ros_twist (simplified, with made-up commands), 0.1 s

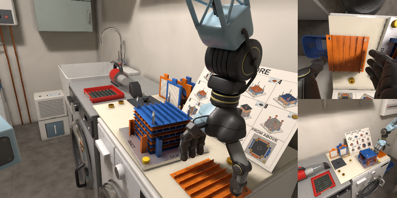R 509 -384 66, 0 1 -100, 34 94 1, 122, tips 0 -74 176, 30 72 178, 0 72 178, -30 71 178. Base. Camera 92 -519 402, 71 60 -36, 65 -76 3

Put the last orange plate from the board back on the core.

twist: {linear: {x: 0.000, y: 0.000, z: -0.047}, angular: {x: 0.00, y: 0.00, z: 0.00}}
gripper: {position: 0.122}
thumb: {thumb_x: 0.000, thumb_y: 0.000, thumb_z: 0.000}
index: {index_x: 0.000, index_y: 0.000, index_z: 0.000}
middle: {middle_x: 0.000, middle_y: 0.000, middle_z: 0.000}
ring: {ring_x: 0.000, ring_y: 0.000, ring_z: 0.000}
cmd_vel: {linear: {x: 0.000, y: 0.000}, angular: {z: 0.00}}
